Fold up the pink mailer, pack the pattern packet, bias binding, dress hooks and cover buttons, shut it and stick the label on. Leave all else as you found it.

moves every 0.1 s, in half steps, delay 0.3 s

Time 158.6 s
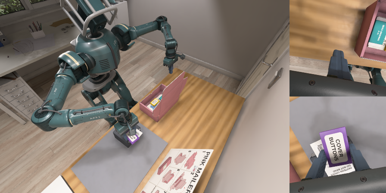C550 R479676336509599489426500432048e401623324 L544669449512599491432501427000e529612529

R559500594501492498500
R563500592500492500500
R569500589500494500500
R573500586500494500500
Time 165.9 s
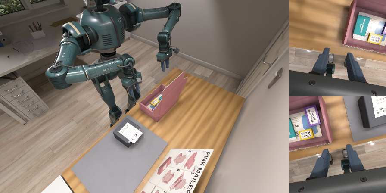C550 R483657387513598488434500425036e407599361 L532656443513598488433500426036e550588520

R520476491492474490500 L531492491487534499500
R520476491492472490500 L531492491487536499500
R520476491494472491500 L531492491488536500500
R521476489494472491500 L532492490488536500500
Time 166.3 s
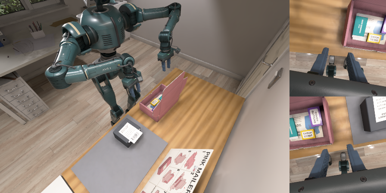C550 R485654386518597487442500418039e407598361 L535655442511598482424497435039e550590525

R523476491492472490500 L532492490487534499500
R521478489492472490500 L531492491487534499500
R520478491493472489500 L531492491488534497500
R520476491493474489500 L531492491489536498500
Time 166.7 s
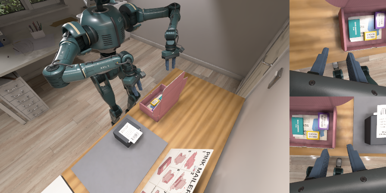C550 R489649384527595487460499408039e405597360 L542654440505596471410492457039e550592531

R520476491492474490500 L530490490488536500500e498502511
R521476489494472491500e493488500 L532492490487536499500
R520478491494472491500e493488500 L532492490487534499500
R520476491492472490500e491494499 L531492489488536500500
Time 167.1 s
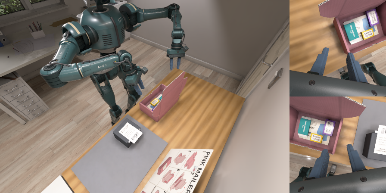C550 R493644382537592488479496402039e403596360 L549652438498593462402490482039e549593534

R520478491492474490500 L529494488488536500500
R521478489493474489500 L528494485488536497500
R521478489495472490500 L528496485488534497500
R521476489494472491500 L530494483487534499500
